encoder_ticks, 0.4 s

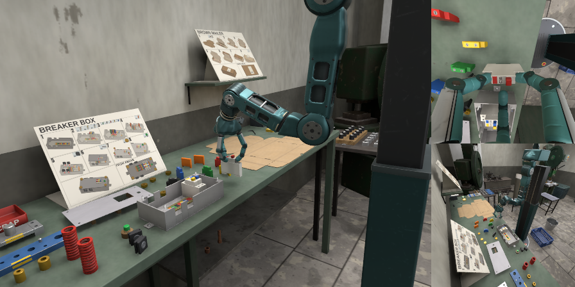R joints -7 -3 120 -23 -85 -147, 407 0 103, 0 0 -100, -87 50 0, 38, tips 0 -32 152, 28 16 152, -16 9 148. Torso joints 811. Base. Camera -152 810 433, 58 -77 -27, -80 -59 -6
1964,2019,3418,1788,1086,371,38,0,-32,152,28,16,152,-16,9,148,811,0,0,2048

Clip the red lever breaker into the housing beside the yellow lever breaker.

1909,2073,3453,1760,983,377,24,0,-22,149,17,10,148,-16,9,147,811,0,0,2048
